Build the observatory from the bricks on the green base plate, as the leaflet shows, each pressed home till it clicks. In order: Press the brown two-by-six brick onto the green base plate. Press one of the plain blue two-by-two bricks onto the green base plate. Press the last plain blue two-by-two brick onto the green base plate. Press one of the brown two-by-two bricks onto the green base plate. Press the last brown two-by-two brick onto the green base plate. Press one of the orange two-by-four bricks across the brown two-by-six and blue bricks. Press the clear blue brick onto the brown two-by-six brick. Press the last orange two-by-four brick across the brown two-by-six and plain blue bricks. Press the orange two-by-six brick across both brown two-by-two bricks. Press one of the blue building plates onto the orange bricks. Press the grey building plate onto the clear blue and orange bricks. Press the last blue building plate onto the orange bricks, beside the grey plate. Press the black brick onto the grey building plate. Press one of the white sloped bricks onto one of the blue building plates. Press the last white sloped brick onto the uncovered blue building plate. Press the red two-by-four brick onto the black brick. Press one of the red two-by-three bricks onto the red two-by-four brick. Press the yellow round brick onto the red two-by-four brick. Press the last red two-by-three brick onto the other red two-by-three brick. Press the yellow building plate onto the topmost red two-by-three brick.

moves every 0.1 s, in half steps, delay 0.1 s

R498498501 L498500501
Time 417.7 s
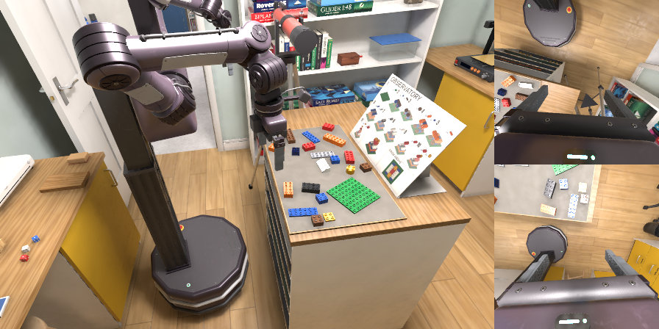C537 R505612404500600500529500404110e435534379 L468616579500600500471500596110e395530594

R498494501 L498496501
R497484499e502486499 L497484499e502484499
R496472499e502470499 L496470499e503470501
R496460499e502460499 L496458501e502460499
R498450501e501456504 L498450501e499456496
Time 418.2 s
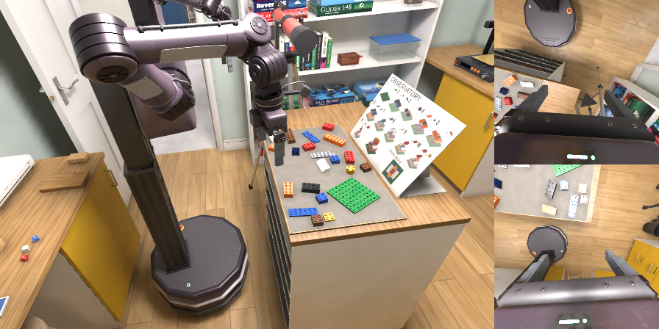C537 R505606404500600500529500404110e435529379 L468610579500600500471500596110e395525594

R498450501e501456504 L498450501e501456496
R498456501e503458501 L498458501e502458499
R498460501e502460499 L498460501e503460501
R497462499e502460499 L497462499e503460501
R497458499e502460499 L497458499e502458499
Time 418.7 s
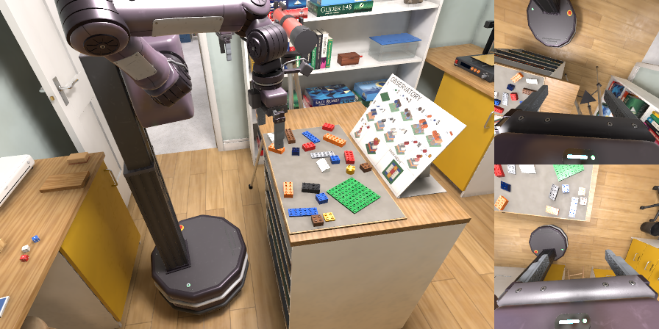C537 R506594404500600500529500404110e434517379 L468597579500600500471500596110e394513593

R498458501e502460499 L498460501e502460499
R496462501e502462499 L498462501e503462501
R496462501e502460499 L498462501e503462501
R498460501e502460499 L498460501e502460499
R497464499e504462499 L496464499e503462501
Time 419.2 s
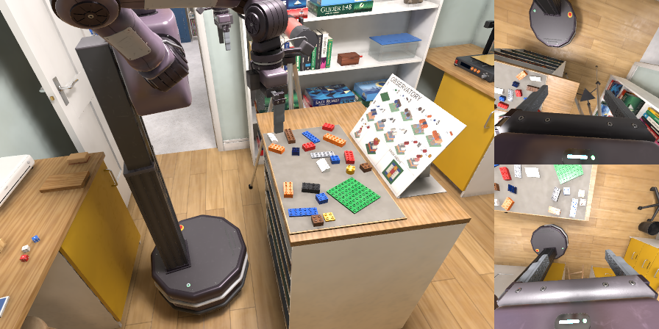C537 R505583404500600500529500404110e434506379 L468586579500600500471500596110e394502593

R497474499e505466496 L496474499e506464504
R498486501e505480496 L498488501e506478504
hold
hold
hold
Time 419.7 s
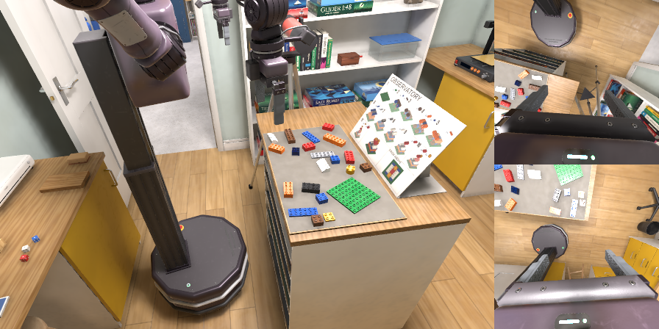C537 R506579404500600500529500404110e435501379 L468583579500600500471500596110e395498594

R496498499 L496496499
hold
B501498495
B502493486
B503486474
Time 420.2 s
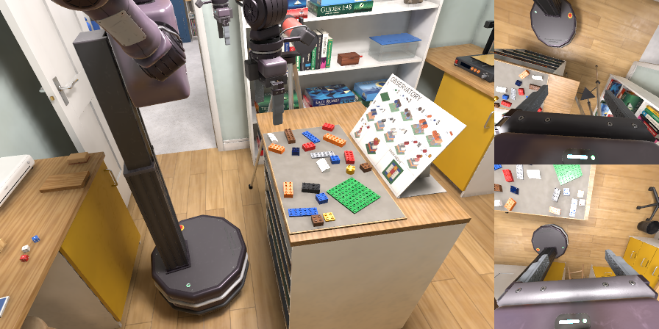C537 R504579402500600499528500404110e434501377 L470583578500600500473500596110e397498593

B505480463
B506474453
B507470444
B507466436
B507463431
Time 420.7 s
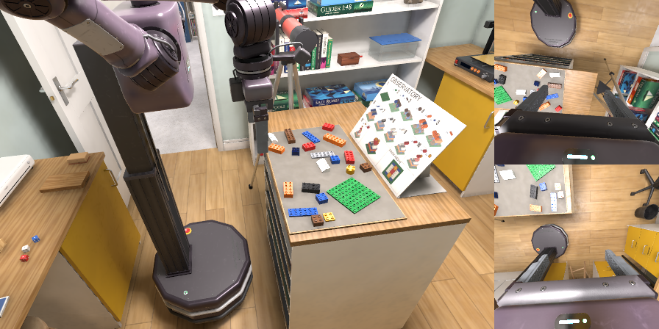C537 R494579371500600500509500400110e419501361 L495583550500600500492500600110e425498580

B507461427
B508460425
B508459424
B508460426
B507462429
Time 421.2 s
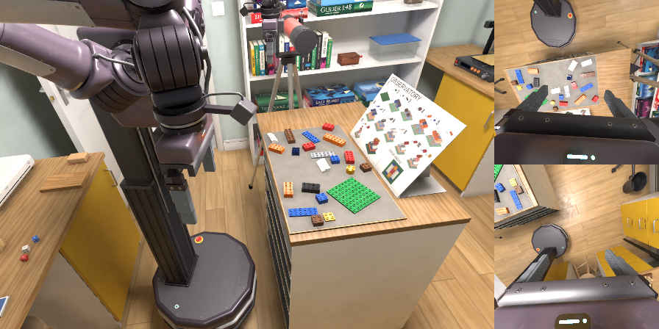C537 R467579330500600500480500402110e392501342 L519583501500600500521500598110e461498550

B507465434
B507469441
B506474449
B505479459
B504484469
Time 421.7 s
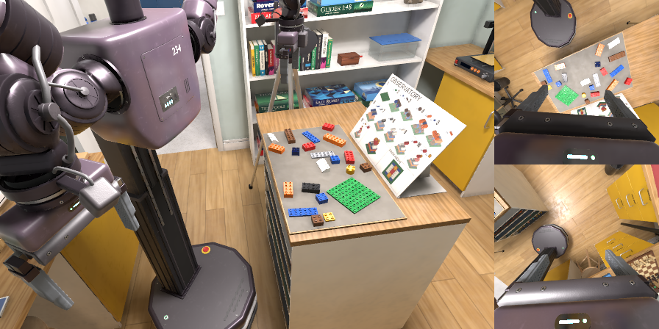C537 R440579305500600500459500409110e369501333 L527583461500600500541500591110e481498522

B503489480
hold
hold
hold
hold
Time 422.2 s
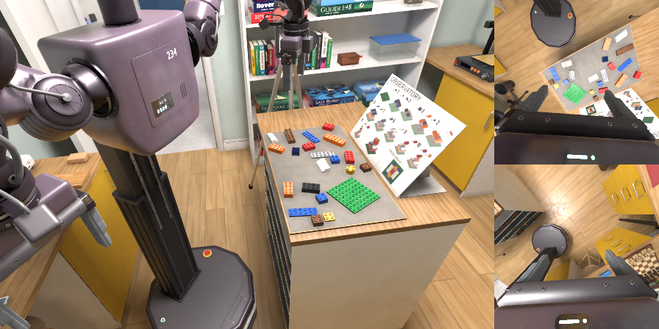C537 R435579302500600500456500410110e366501332 L527583455500600500544500590110e484498517

hold
hold
hold
L499498503
L503498509499498498500
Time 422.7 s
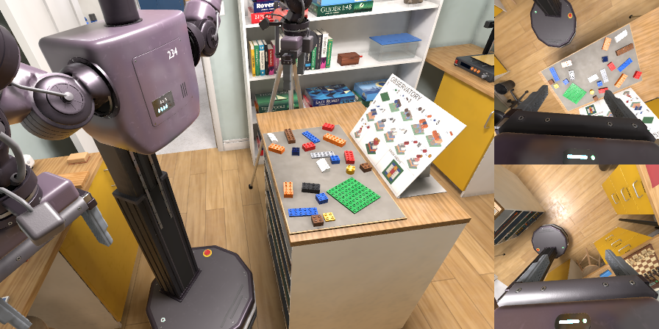C537 R435579302500600500456500410110e366501332 L527583455500600500544500590110e484498517

L509498516497494497500
L516498522496490495500
L520498527496488495500e488508515
L524498534494484496500e483510518
L528500539494482494500e483516525
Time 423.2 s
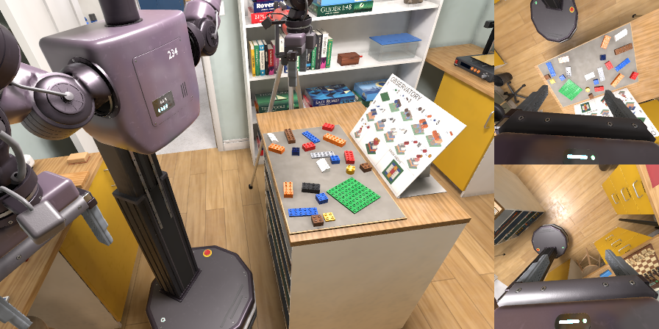C537 R435579302500600500456500410110e366501332 L532582461504600497535502594110e481500521

L530504547493480492500e482522527
L528506554493478492500e478526530
L527510556493478492500
L526516559492478494500
L522524560492476496500e484540533
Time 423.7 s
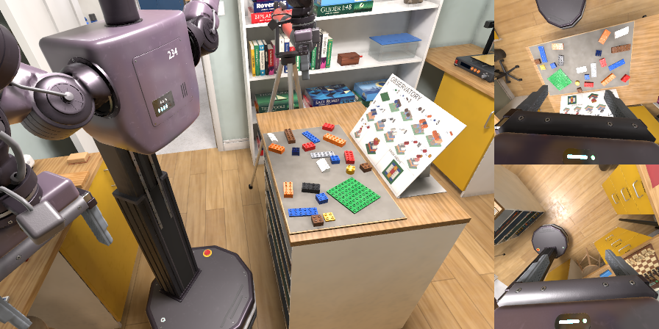C537 R435579302500600500456500410110e366501332 L541585476512599491515508599110e475509530

L520530561494476496500e485544532
L515538558495478497500e489548531
L509544554494480500500e493554530
L506552549494482502500e496554527
L502558544497484503500e501554521
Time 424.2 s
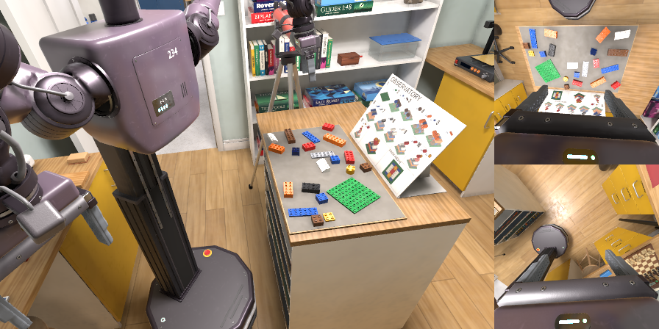C537 R435579302500600500456500410110e366501332 L545597491515598487495514599110e472523538

L499562534499486504500e502554520
L496564527499488504500e511554513
L492564521500492506500e512552511
L490562516503494508500e515548508
L491560511504496507500e520546504
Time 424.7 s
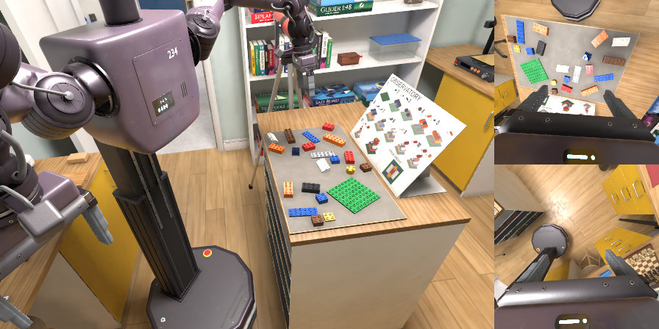C537 R435579303500600500456500410110e366501332 L544615498510599488484514598110e474537542

L490556508504500507500e520542502
L489552506506502506500e521538499
L491548503508502506500e524530496
L492542503508502506500e524524496
L490536501506504506500e522520495
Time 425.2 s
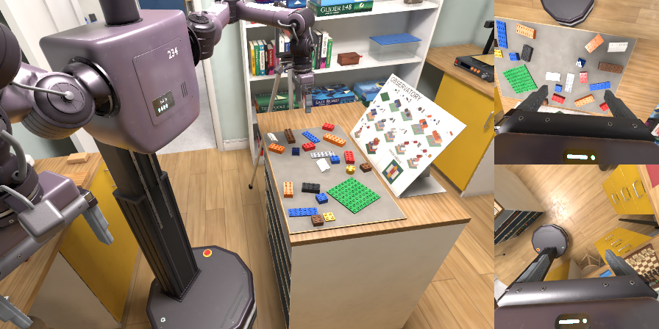C537 R435579302500600500456500410110e366501332 L542630500503600494485507599110e479546542

L492528503506504504500e518518496
L492524503507504502500e514518497
L496518501506504500500e513512496
L496514501505504503500e514504497
L496510501e511502496
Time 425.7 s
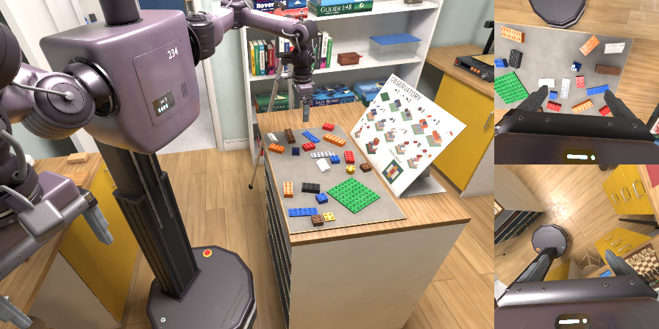C537 R435579302500600500456500410110e366501332 L541636500500600499489501599110e483550541

L496504501e504504499
L498500501502500499500
hold
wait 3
L496498501
L494498502
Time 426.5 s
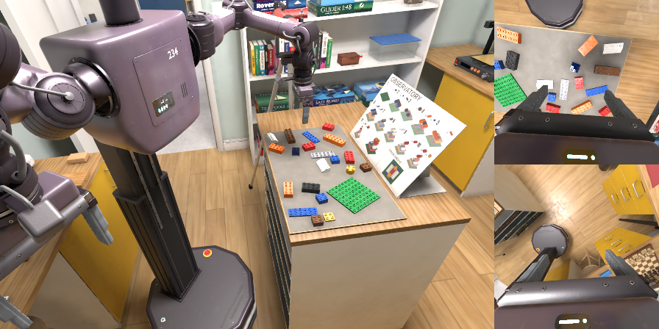C537 R435579302500600500456500410110e366501332 L541637500500600500489500599110e484550541

hold
hold
L498498501
hold
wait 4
L494514513
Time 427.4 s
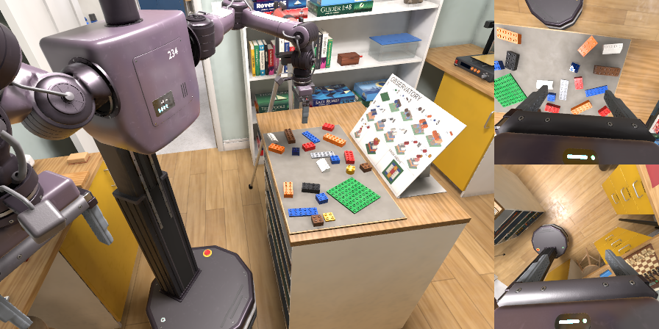C537 R435579302500600500456500410110e366501332 L541637500500600500489500599110e483550541

L490534528
L490554546500502500500
L487568557
L483576564
L482578567
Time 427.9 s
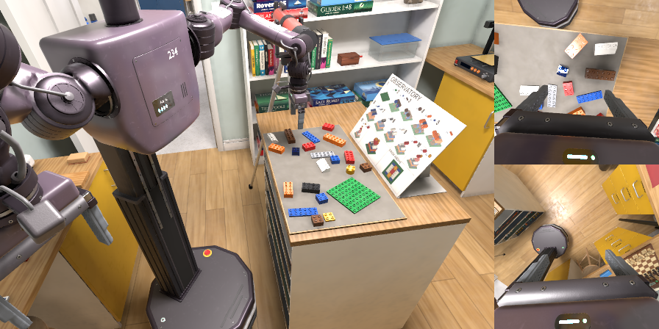C537 R435579303500600500456500410110e366501332 L538653513499600500490500599110e480549542

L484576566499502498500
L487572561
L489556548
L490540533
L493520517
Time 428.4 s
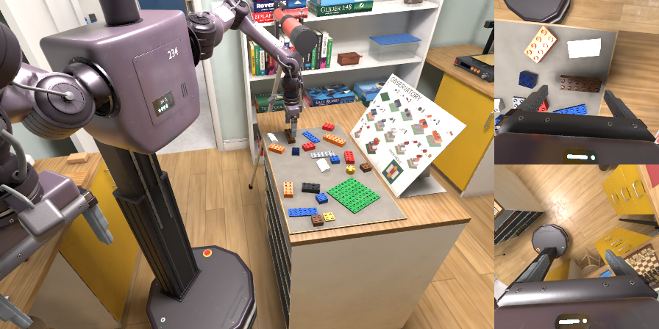C537 R435579303500600500456500410110e366501332 L535671528500600500491500600110e483549541

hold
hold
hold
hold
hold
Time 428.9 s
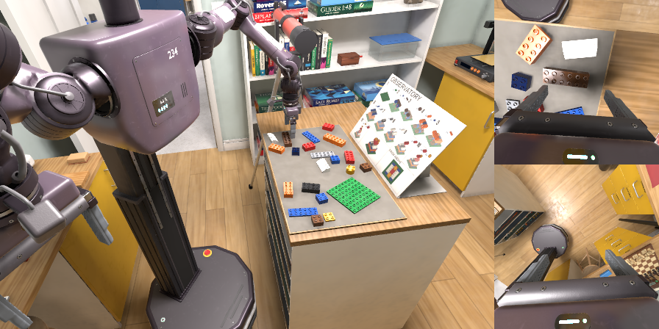C537 R435579302500600500456500410110e366501332 L535671529500600500491500600110e483549541

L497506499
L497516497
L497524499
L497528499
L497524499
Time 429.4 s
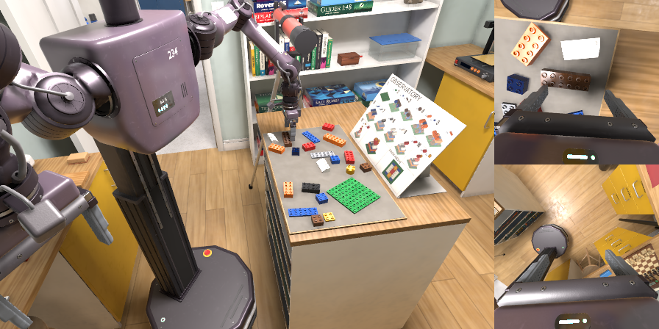C537 R435579302500600500456500410110e366501332 L535675528500600499491501600109e486550540

L498528501502500499472
hold
hold
hold
L497524505513500502500
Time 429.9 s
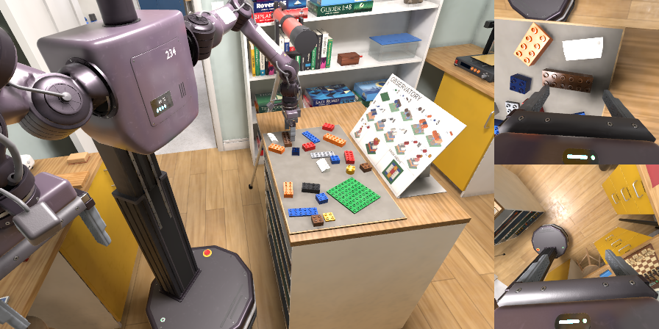C537 R434579302500600500456500410110e366501332 L535676526501600493492507599091e486551540

hold
L496524525
hold
hold
hold
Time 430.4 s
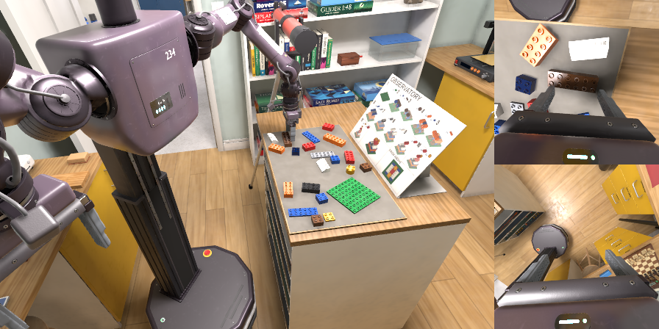C537 R434579302500600500456500410110e366501332 L535676525500600493492507599084e487551540

hold
L496524527523498501526
L495520529530498501500
L495508529528498501500
L495496529
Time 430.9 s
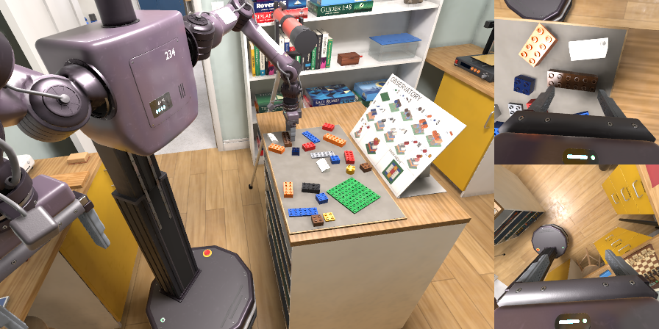C537 R434580301500600500456500410110e366501332 L535675526500600501491499600083e487551540

L496496525
L497498509
hold
L498500494
hold
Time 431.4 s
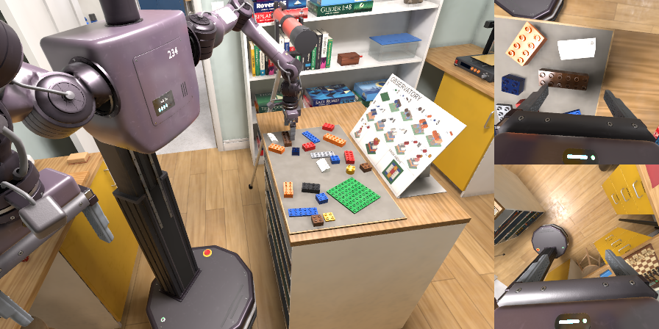C537 R435579303500600500456500410110e366501332 L534674530500600506490494599109e486550540

hold
hold
hold
Re499500498 L492494488494506500500e485502505
L485486475487510498500
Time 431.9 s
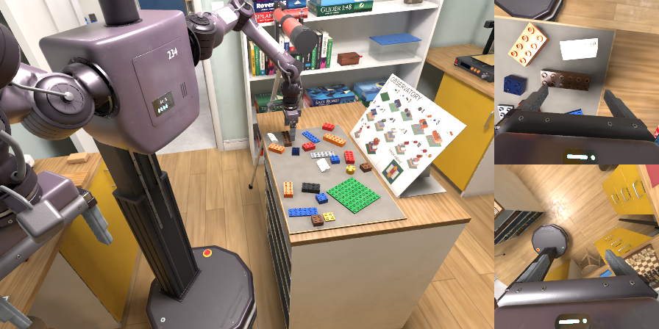C537 R435579303500600500456500410110e366501332 L534674528499600504493496600110e485551540

L483486468491510499500
L480492471498508501500
L487496481500506500500
hold
hold
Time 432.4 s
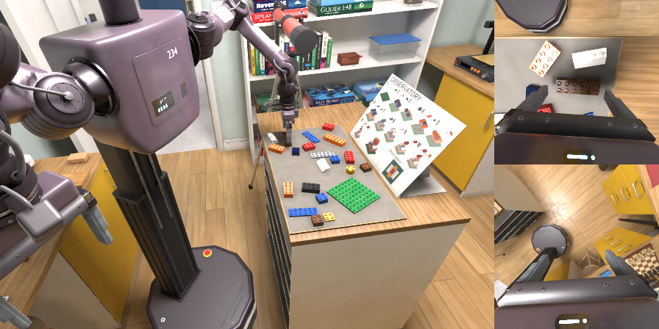C537 R435579302500600500456500410110e366501332 L531672522500600500499500600110e482550541

hold
L496508501
L494516500
L496524499
L496530499
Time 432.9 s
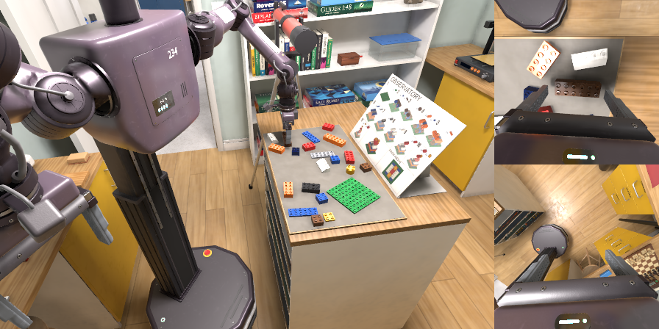C537 R435579303500600500456500410110e366501332 L530675522500600500499500600110e484550541

L498526501
L498516501
L498506501
hold
hold
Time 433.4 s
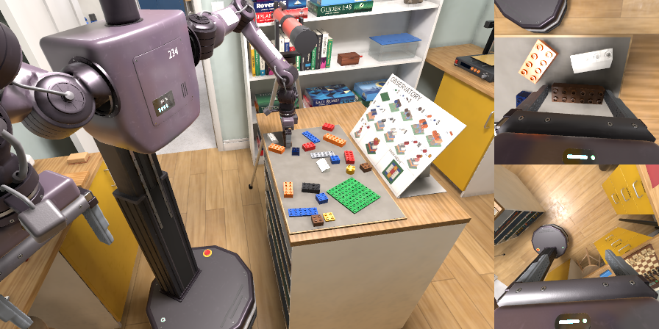C537 R435579303500600500456500410110e366501332 L530680522500600500499500600110e487551540

L497500499500500500471
hold
hold
L498498501
hold
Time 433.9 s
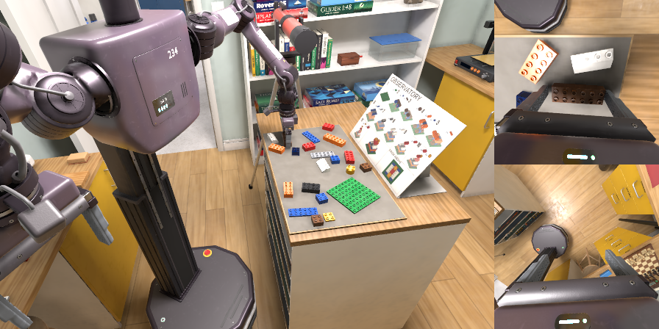C537 R435579302500600500456500410110e366501332 L530680522500600500499500600096e487552540

hold
hold
hold
L498498501501500497515
hold
L497498499500500500500
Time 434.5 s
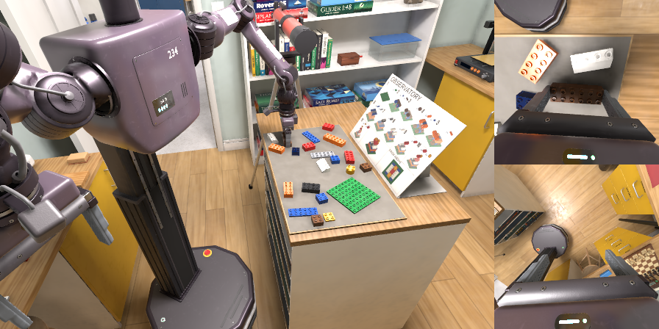C537 R435579302500600500456500410110e366501332 L530680522501600501499499600095e487551540

L497498499
hold
L498500501
L498492501
L497476499
L497466499
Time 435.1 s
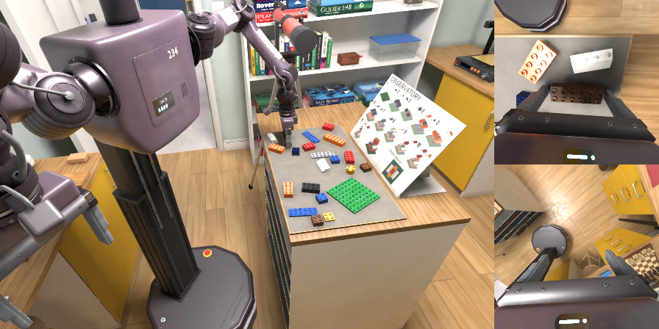C537 R435579303500600500456500410110e366501332 L530678522500600501499499600110e485551540

L496464501
L498470501
hold
hold
L499500498
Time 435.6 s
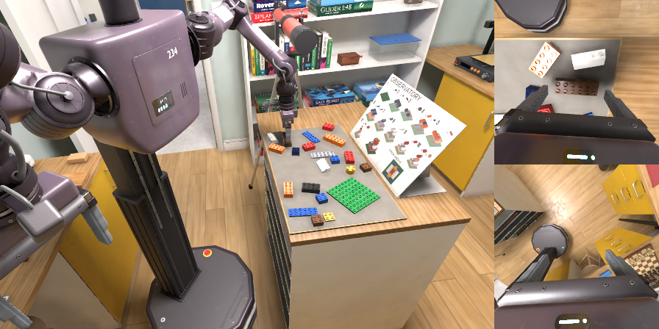C537 R435579302500600500456500410110e366501332 L530672522500600500499500600110e481549542

hold
hold
L499498503500498500500
L500498506
hold
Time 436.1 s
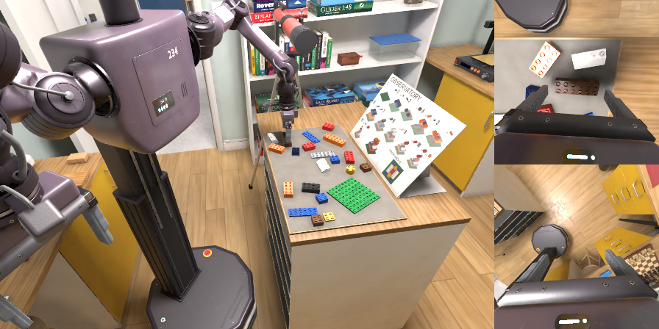C537 R435579302500600500456500410110e366501332 L531672523500600500498500600110e481549542

hold
hold
L498508501500498500500
L499516503
L501524502
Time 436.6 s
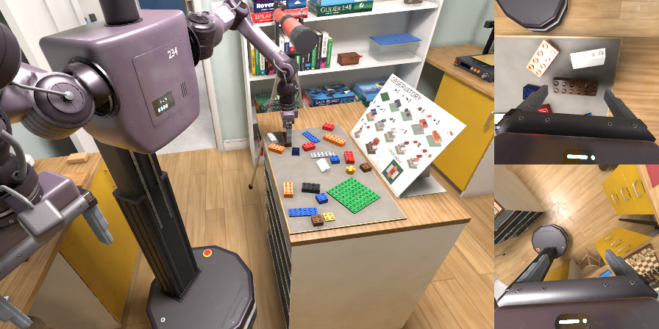C537 R435579302500600500456500410110e366501332 L531674523500600500497500600110e483550541

L500530500
L498524501
L496516499
L497506499
hold
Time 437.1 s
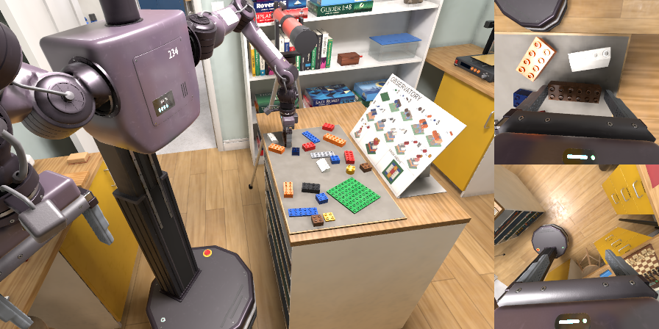C537 R435579303500600500456500410110e366501332 L531680523500600500497500600110e487551539

L498498501
L498498501500500500471
hold
hold
hold
hold
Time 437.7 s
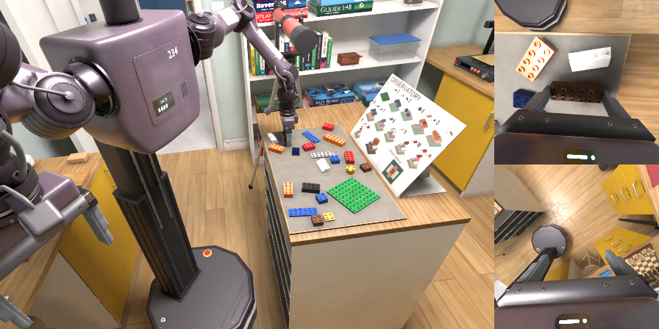C537 R435579302500600500456500410110e366501332 L531679523500600500497500600095e487551539

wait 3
L497496499
L499492498
L502476493500504500500
L506462481500512500500
L521460455500518500500
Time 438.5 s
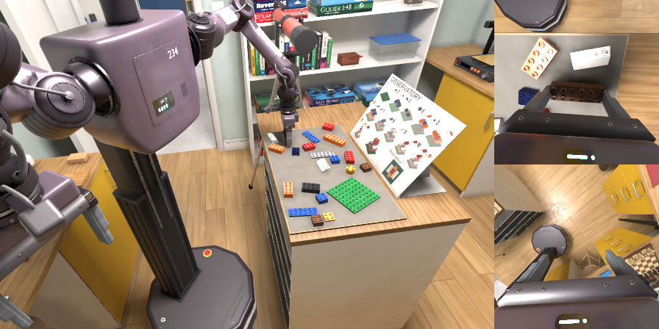C537 R435579303500600500456500410110e366501332 L532675521500600500502500600095e485550540

L534468430500522500500
L543480412500526500500
L547492406500528500500
L548498404500528500500
L546500405500528500500
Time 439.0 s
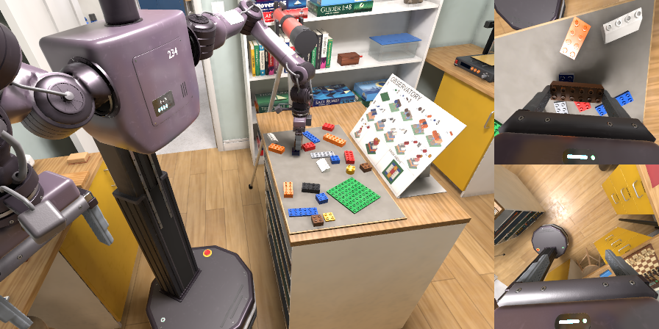C537 R435579302500600500456500410110e366501332 L544670498500600500526500597095e498555534

L546498405499528498500e571516447
L546498405499526498500e572510438
L548496404499526498500e568510433
L546498405500528500500e564518426
L546498405500528500500e558516422
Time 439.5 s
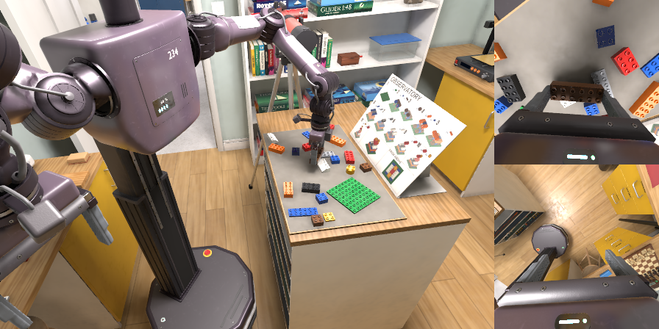C537 R435579302500600500456500410110e366502332 L558670471500600500551500586095e517559517

L546500405500528500500
L548500402499528498500
L546502405499528498500
L545506407500528500500
L547510406500526500500
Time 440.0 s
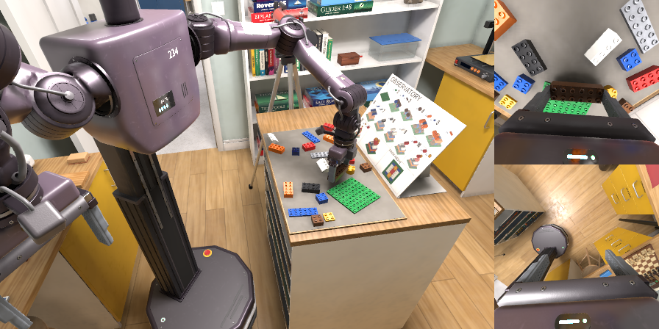C537 R435579302500600500456500410110e366501332 L572672445500600500572500569095e529563492

L546510409499526498500
L542510417499524498500e510514385
L530512437499520498500
L520512460499514498500
L508510485
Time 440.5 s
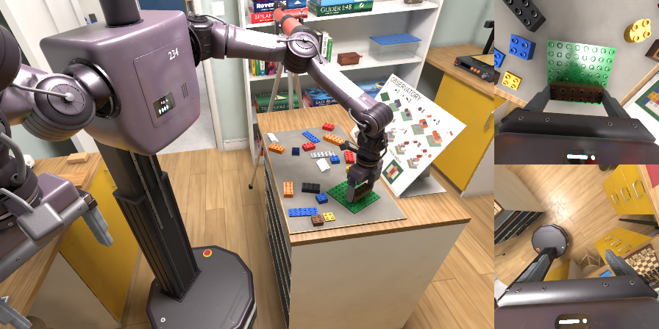C537 R435579302500600500456500410110e365502332 L582675424500600500585500553095e532568465

L501502497499502498500
hold
L497498505500500500500
hold
hold
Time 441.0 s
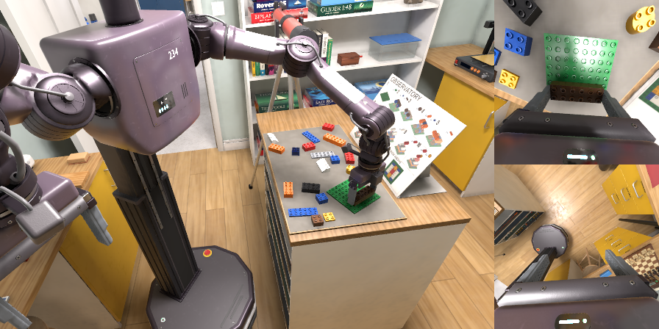C537 R435579302500600500456500410110e365502332 L583676424501600500585500552095e532568464

hold
hold
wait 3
L499498504
hold
hold
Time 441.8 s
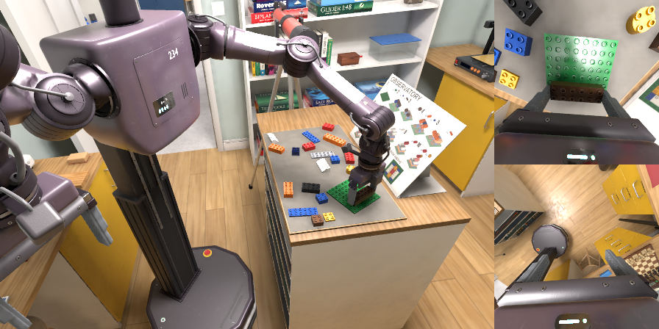C537 R435579302500600500456500410110e365502332 L583676424501600500585499553095e532568464

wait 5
L497496503
L489484512
L478472522
L457470542
L438476561
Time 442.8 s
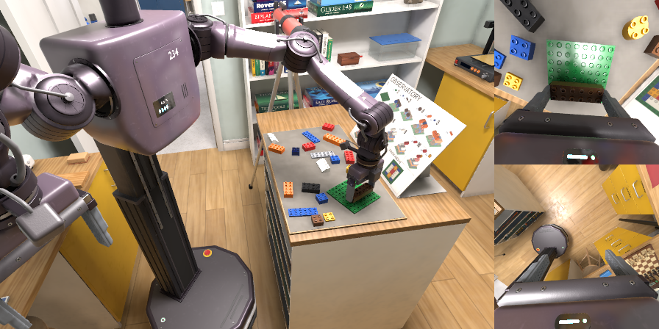C537 R435579302500600500456500410110e365502332 L579672427501600500585499553095e532564476

L427484573
L423488574e479480595
L423492574e474482587
L423496574e468486582
L421498575
